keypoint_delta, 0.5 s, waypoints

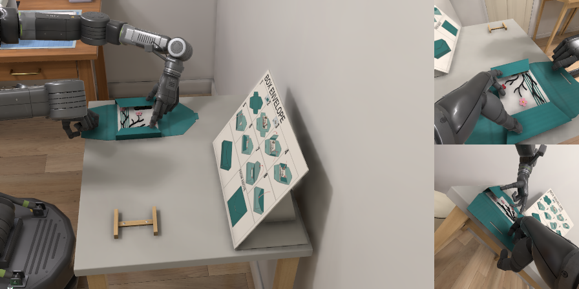R -369 1049 1279, 36 93 -7, 90 -32 28, 21, tips 17 22 107, 17 72 107, 6 44 74, -10 40 66, -22 39 60. L -176 1017 1369, -51 86 2, -18 -14 97, 96, tips 16 13 123, 24 -129 111, 4 -72 125, -10 -40 66, -21 -39 60. Base. Camera 1042, 3 64 76, 100 -4 0

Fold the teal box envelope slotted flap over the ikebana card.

R528476505482503496491505499t500500500i499501501m500500500r500500500l500500500 L500503501500500496499500505t499499500i499500501m500499501r500500500l500499500 B500500500
